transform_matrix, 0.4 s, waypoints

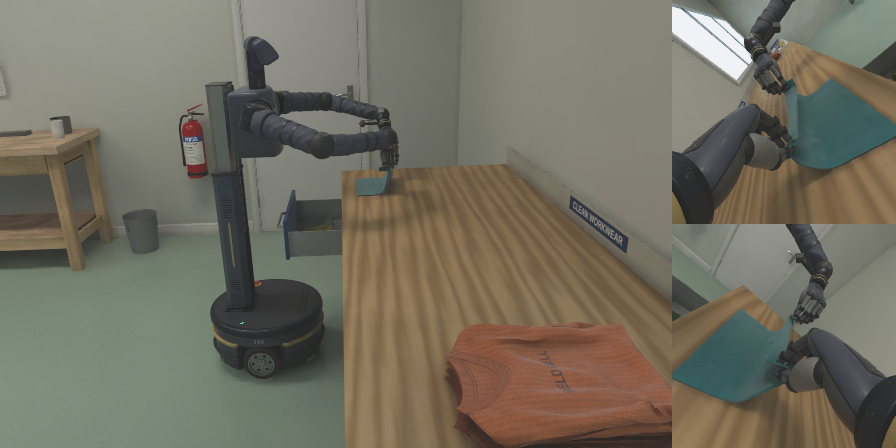R 576 -55 911, 8 31 -95, -3 95 31, 0, tips 16 43 123, 21 57 125, 4 55 124, -13 52 121, -28 53 109. L 590 172 919, 14 -31 -94, -3 95 -31, 3, tips 15 -40 123, 21 -59 125, 4 -56 124, -12 -53 122, -28 -55 109. Base. Camera 479 -2319 1490, -5 94 -34, 100 4 -4
right matrix: -0.996 -0.027 0.081 0.576 -0.001 0.951 0.311 -0.055 -0.085 0.309 -0.947 0.911; gripper: 0.000; thumb: 0.016 0.043 0.123; index: 0.021 0.057 0.125; middle: 0.004 0.055 0.124; ring: -0.013 0.052 0.121; little: -0.028 0.053 0.109
left matrix: -0.990 -0.027 0.139 0.590 -0.069 0.950 -0.306 0.172 -0.124 -0.312 -0.942 0.919; gripper: 0.003; thumb: 0.015 -0.040 0.123; index: 0.021 -0.059 0.125; middle: 0.004 -0.056 0.124; ring: -0.012 -0.053 0.122; little: -0.028 -0.055 0.109
base: 0.000 0.000 0.000

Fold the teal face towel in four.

right matrix: -0.996 -0.029 0.085 0.578 -0.001 0.951 0.309 -0.055 -0.090 0.308 -0.947 0.909; thumb: 0.017 0.056 0.118; index: 0.021 0.049 0.122; middle: 0.004 0.053 0.123; little: -0.028 0.054 0.109
left matrix: -0.989 -0.026 0.142 0.592 -0.069 0.951 -0.303 0.172 -0.127 -0.310 -0.942 0.918; gripper: 0.000; thumb: 0.015 -0.044 0.122; index: 0.020 -0.054 0.124; little: -0.028 -0.056 0.109
